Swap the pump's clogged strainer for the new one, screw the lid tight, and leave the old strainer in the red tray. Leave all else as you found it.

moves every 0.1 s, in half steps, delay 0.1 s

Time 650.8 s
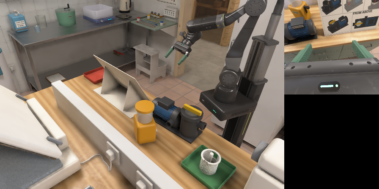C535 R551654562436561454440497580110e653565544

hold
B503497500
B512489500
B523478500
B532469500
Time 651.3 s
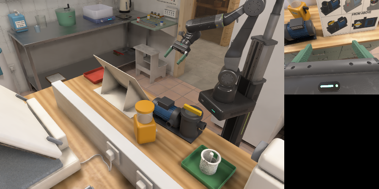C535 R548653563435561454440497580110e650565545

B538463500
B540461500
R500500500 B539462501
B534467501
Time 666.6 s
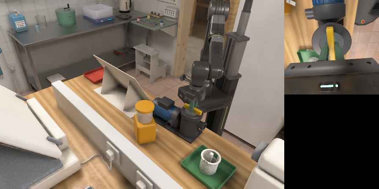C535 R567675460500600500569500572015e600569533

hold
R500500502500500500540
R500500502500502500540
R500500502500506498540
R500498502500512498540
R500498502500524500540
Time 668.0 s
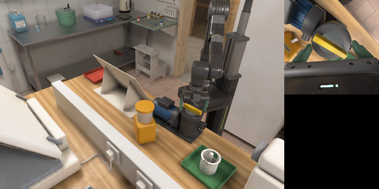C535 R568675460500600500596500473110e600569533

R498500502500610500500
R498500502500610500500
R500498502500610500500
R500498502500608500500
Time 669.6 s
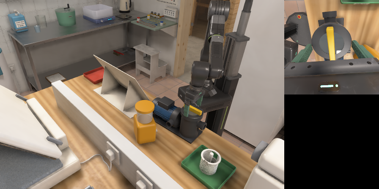C535 R567675460500600500431500427107e600569532

R500500504498500500460
R500498504500494500460
R500498502500486500460
R500500502500470500460
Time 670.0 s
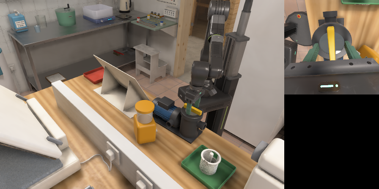C535 R567675460500600500435500424062e601569533

R500500502500454500460
R500498502500432500460
R500498502500414500500
R498498502500404500500
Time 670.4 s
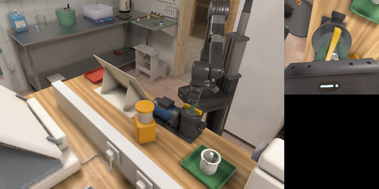C535 R568675460500600500479500402016e601569533

R498498502500400500500
R498498502500400500500
R498498502500400500500
R498498502500400500500
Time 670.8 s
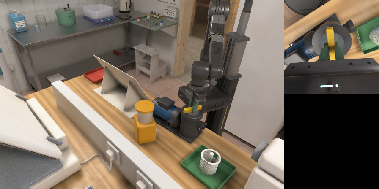C535 R568675460500600500552500415015e601569533

R498498502500400500500
R498498502500400500500
R500498500500400500500
R500498500500400500500
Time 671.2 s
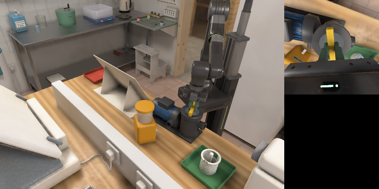C535 R567674460500600500597500474015e601569533

R500498500500400500500
R500496500500400500500
R500496500500402500500
R500496502500414498500
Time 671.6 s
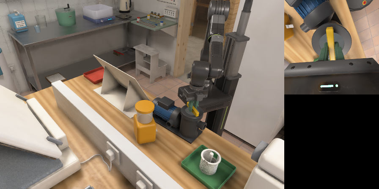C535 R567674460500600500592500539015e601569533

R500498502500434498500
R500498502500462500500
hold
hold
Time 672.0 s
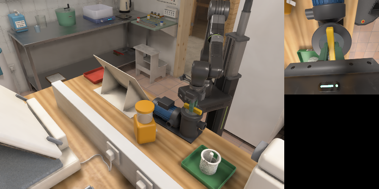C535 R567674460500600500569500572015e600569533

R502498502500500500540
R502498502500502500540
R502498502500506500540
R502498502500512500540
R500498502500524500540
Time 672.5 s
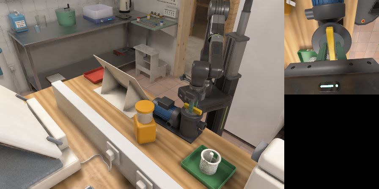C535 R568674460500600500572500569045e601569533

R498498502500536500540
R498498502500550500540
R500500502500564500526
R500500502500580500500
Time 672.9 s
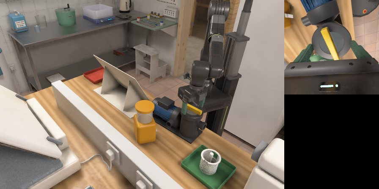C535 R567674460500600500592500538110e601569533

R500500504500594500500
R500498504500604500500
R500498502500608500500
R500498502500608500500
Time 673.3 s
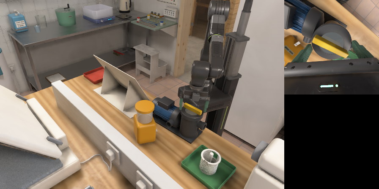C535 R567674460500600500593500464110e601569533

R500500502500610500500
R500500502500610500500
R500500502500610500500
R500498502500608500500
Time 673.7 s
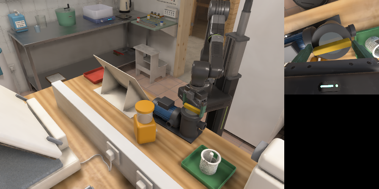C535 R568674460500600500535500406110e600569533

R498498502500608500500
R498500502500608500500
R500500504500604500500
R500498504500588500500
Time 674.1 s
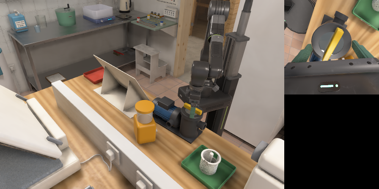C535 R567674460501600500457501410110e600569533

R500498502498564500500
R500500502498534500500
R500500502500512500500
hold
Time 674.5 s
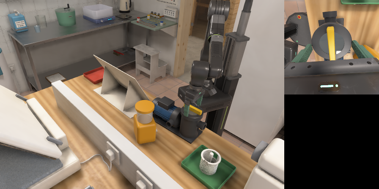C535 R567674460501600500431500428110e600569533

hold
R500498502500498500460
R500498502500498500460
R500498502500500500460
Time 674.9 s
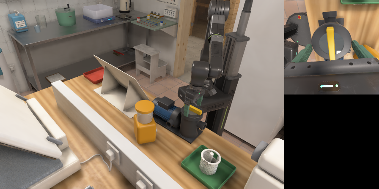C535 R568674460501600500431500427104e600569533

R500498504500500500460
R498500504500494500460
R498500502500486500460
R500498502500470500460
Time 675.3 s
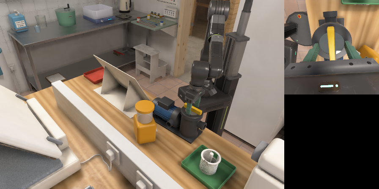C535 R567674460501600500435501424053e600569533

R500498502498454500460
R500498502498432500468
R500498502500412500500
R500496502500404500500
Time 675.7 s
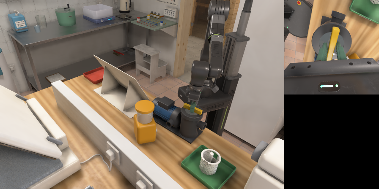C535 R567674460500600500479500402016e600569533

R500496502500402500500
R500496502500400500500
R500496502500400500500
R500496502500400500500
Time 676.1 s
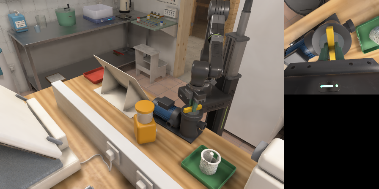C535 R567674460500600500552500414015e600569533

R500494502498400500500
R500494504498400500500
R500494504500400500500
R500494504500400500500
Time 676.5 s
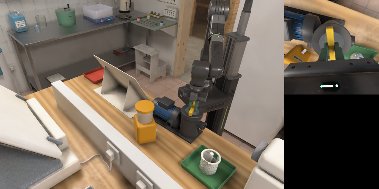C535 R567674460500600500597500474015e601569533

R500492504500400500500
R500492504500400500500
R500492504500402500500
R500492504500414498500
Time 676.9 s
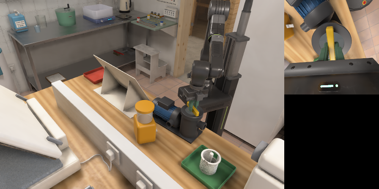C535 R567674460500600500588500547015e601569533

R500492502500432498500
R500492502500462500500
hold
hold
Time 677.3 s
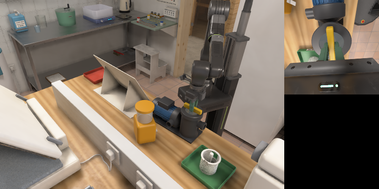C535 R567674460500600500569500572015e601569533

R500498502
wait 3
R500496502500500500540
R500492502500500500540
R500492502498506500540
R500492502498514500540
R500492502500524500540
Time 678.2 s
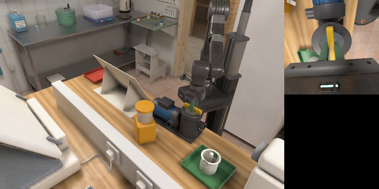C535 R567673460500600500571500570025e601569534

R500498504500534498540
R500502504500548498540
R498500504500564500540
R500500502500582500538
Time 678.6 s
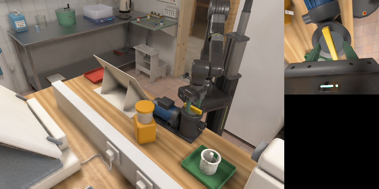C535 R568673460501600500589500545083e601569534

R500500502500594500500
R500500502502602500500
R500500502500608500500
R500500502500610500500
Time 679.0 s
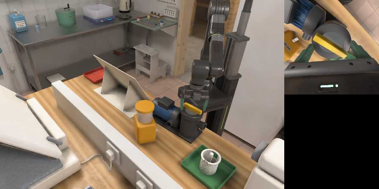C535 R568673460500600500597500474110e601569533

R500500504500610500500
R498500502500610500500
R500500502500608500500
R500500502500608500500
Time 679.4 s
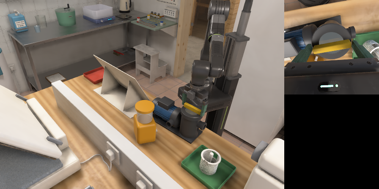C535 R567673460500600500545500411110e601569533

R500500504500610500500
R498500502500608500500
R500500502500604500500
R500500502500588500500
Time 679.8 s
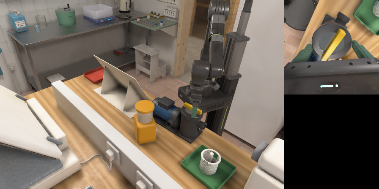C535 R567674460500600500465500406110e601569533

R500500502498564500500
R500498502498534500500
R500498504500512500500
hold
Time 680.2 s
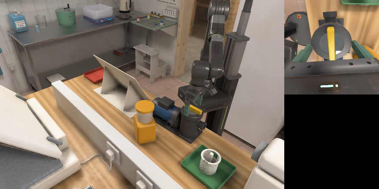C535 R568674460500600500431500427110e601569533

hold
R500498502500498500460
R500498502500498500460
R498500502500500500460
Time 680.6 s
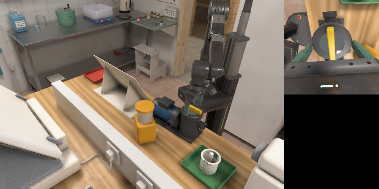C535 R568674460500600500431500427110e601569533

R498500502500498500460
R500498502500494500460
R500498502498486500460
R500498502498472500460
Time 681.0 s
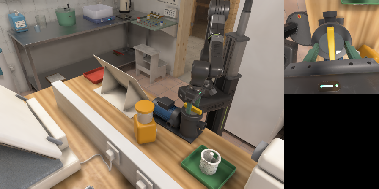C535 R567674460500600500434500425066e601569533

R500498504500454500460
R500498502500432500466
R500498502500412500500
R500498502500402500500
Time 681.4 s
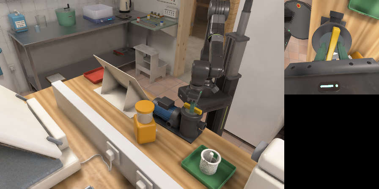C535 R568674460500600500470500404030e601569533

R500498502500396500500
R500496502500394500500
R500496502500394498500
R500496502500394498500
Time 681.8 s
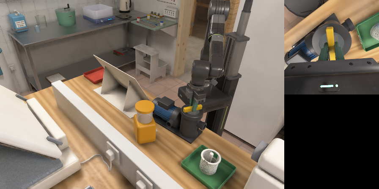C535 R567673460500600500547500412015e601569533

R500496502500394500500
R500496502500394500500
R500494502500394500500
R500494502498394500500
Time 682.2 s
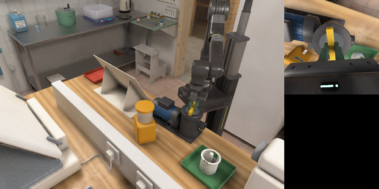C535 R567673460500600500596500472015e601569533

R500494502498394500500
R500494502498394500500
R500492502498396500500
R500492502500410498500
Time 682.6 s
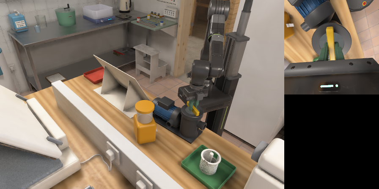C535 R567673460500600500586500550015e601569534

R500492502500432498500
R500492502498462500500
hold
R500500502500498500500
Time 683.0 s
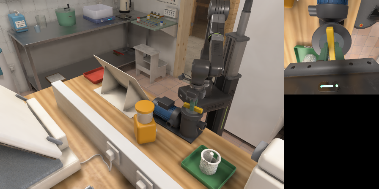C535 R567672460500600500558500581015e601569534

hold
hold
R498482502500502500500
R496468496500508500500
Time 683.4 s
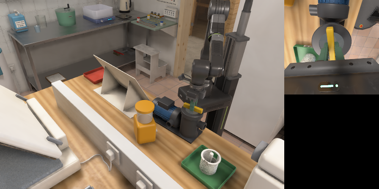C535 R567672460500600500558500581015e601569534

R482466480500530500500
R468474461500552500500
R459484450500562500500
R457492448500566500500
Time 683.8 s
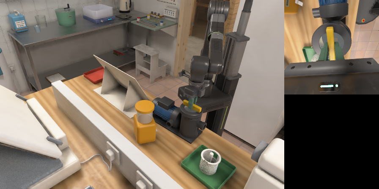C535 R563666453500600500578500562015e598571529

R457496448500568500500
R457498448500568500500
R457498448498568500500
R459498448498568500500
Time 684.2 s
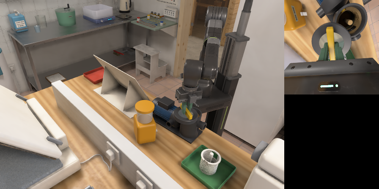C535 R554665443501600501598499522015e594575520

R459498450500568500500
R459498448500566502500
R459498448500566502500
R459500448498568500500
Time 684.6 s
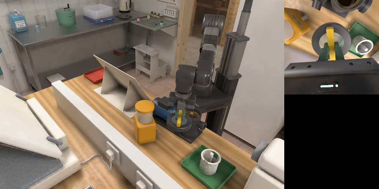C535 R544665429500600501594500465015e587584506

R457508448498568500500
R459520450498566500500
R464552453500562500500
R466582459500556500500
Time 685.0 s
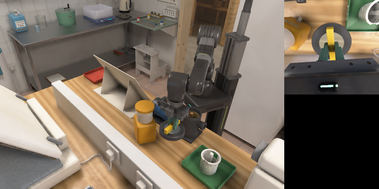C535 R534669417500600500564500423015e580595494

R475602468498542500500
R486608481498526502500
R493608493498514502500
R498602498498506500500
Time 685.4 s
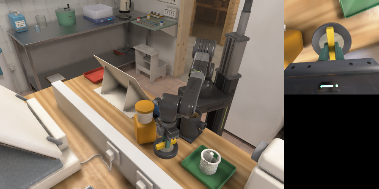C535 R529692411500600500540500408015e576606485

R500576502
R502548502
R502526502
R502516504
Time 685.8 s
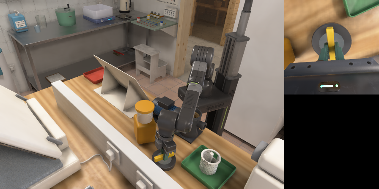C535 R529708410500600500539500408015e575611482

R500508504
hold
hold
R500498502
hold
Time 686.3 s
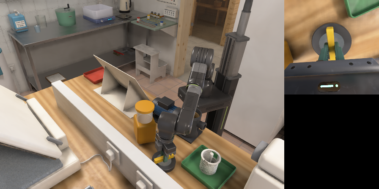C535 R529709410500600500539500408015e574611481

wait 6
R500498502500500500515
hold
hold
hold
hold
